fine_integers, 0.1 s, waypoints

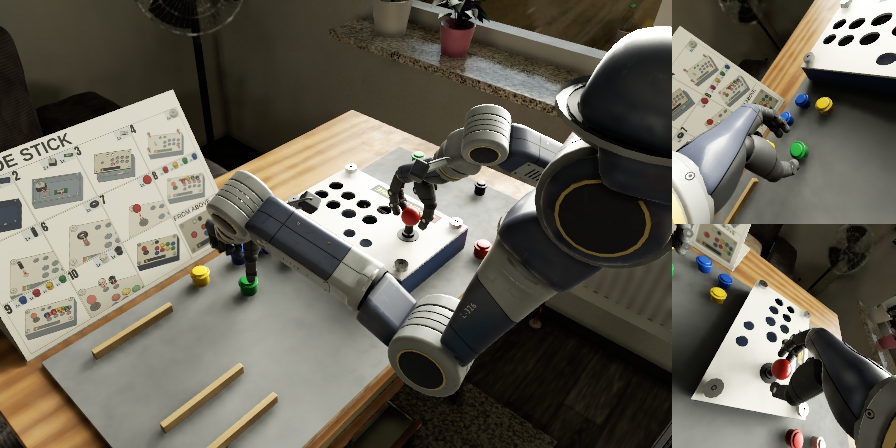R 402 -48 109, -1 0 -100, 98 -19 -1, 40, tips 15 19 124, 24 76 126, 6 73 124, -10 40 59, -21 40 53. L 544 215 76, 1 0 -100, -88 47 -1, 45, tips 15 -17 124, 24 -77 125, 7 -77 125, -10 -40 66, -22 -39 59. Base. Camera -35 630 715, 53 -58 -62, -73 -68 2
40244,-4838,10937,-24170,-19950,117,4037,1465,1920,12396,2414,7632,12564,596,7282,12445,-974,4048,5915,-2141,3953,5325,54434,21497,7590,-16098,26915,-72,4519,1518,-1668,12434,2409,-7719,12541,660,-7655,12499,-982,-4018,6601,-2153,-3930,5936,0,0,0

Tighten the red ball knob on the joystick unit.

40370,-4832,11049,-17735,-25915,12,4144,1545,1852,12497,2368,7531,12564,594,7351,12447,-975,4054,6425,-2111,3923,5683,54376,21456,7566,-16101,26911,-68,4510,1525,-1657,12434,2406,-7726,12538,657,-7662,12496,-987,-4012,6567,-2125,-3923,5879,-14,-25,-10
